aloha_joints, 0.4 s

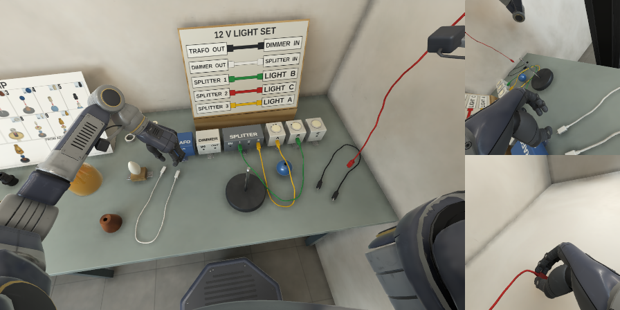R joints 84 58 -39 133 3 -66 36, 397 -486 592, 72 -64 -27, 20 -18 96, 6, tips 15 34 124, 23 54 125, 6 57 125, -10 42 56, -22 42 51. L joints 37 57 -67 70 88 -93 -84, 479 139 126, 0 0 -100, 35 94 0, 28, tips 15 -25 125, 24 -68 126, 6 -69 125, -10 -40 66, -21 -39 60. Torso joints 619. Base. Camera 103 -11 688, 54 -8 -84, -14 -99 0
[0.647, 0.987, -1.173, 1.219, 1.531, -1.631, -1.465, 0.30, 0.015, -0.025, 0.125, 0.024, -0.068, 0.126, 0.006, -0.069, 0.125, -0.010, -0.040, 0.066, -0.021, -0.039, 0.060, 1.465, 1.013, -0.689, 2.313, 0.051, -1.147, 0.627, 0.07, 0.015, 0.034, 0.124, 0.023, 0.054, 0.125, 0.006, 0.057, 0.125, -0.010, 0.042, 0.056, -0.022, 0.042, 0.051, 0.619, 0.000, 0.000, 0.000]

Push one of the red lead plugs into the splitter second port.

[0.647, 0.987, -1.173, 1.219, 1.531, -1.631, -1.465, 0.30, 0.015, -0.025, 0.125, 0.023, -0.069, 0.126, 0.006, -0.069, 0.125, -0.010, -0.040, 0.065, -0.021, -0.039, 0.060, 1.464, 1.014, -0.689, 2.313, 0.050, -1.148, 0.627, 0.00, 0.016, 0.049, 0.119, 0.022, 0.046, 0.122, 0.005, 0.050, 0.122, -0.011, 0.042, 0.056, -0.022, 0.042, 0.051, 0.619, 0.000, 0.000, 0.000]
